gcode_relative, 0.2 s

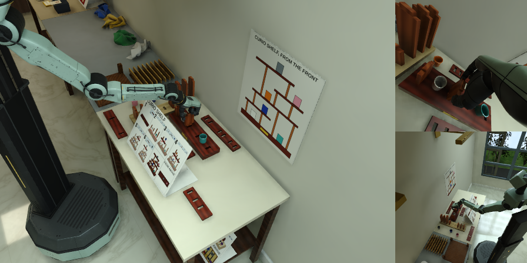R 667 395 895, 0 -1 -100, 64 77 -1, 32, tips 20 21 149, 20 90 150, 8 54 76, -14 52 67. Base. Camera 1058 -843 2111, -18 67 -72, 95 30 4

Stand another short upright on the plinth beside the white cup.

G91 G1 X0.3 Y-0.7 Z-4.7 A0.3 B-0.3 C-0.1 S16.9
